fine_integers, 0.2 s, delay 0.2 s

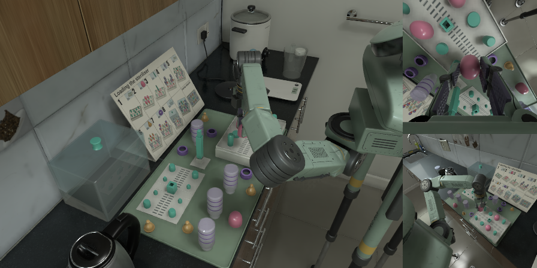R 539 -84 1017, -1 1 -100, -63 77 1, 39. Base. Camera 461 786 1701, 20 -75 -64, -97 -24 -2
53930,-8421,101655,10570,-29548,-157,3856,0,0,0

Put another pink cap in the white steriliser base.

57153,-15093,98617,10126,-29749,-45,3404,-5,17,0
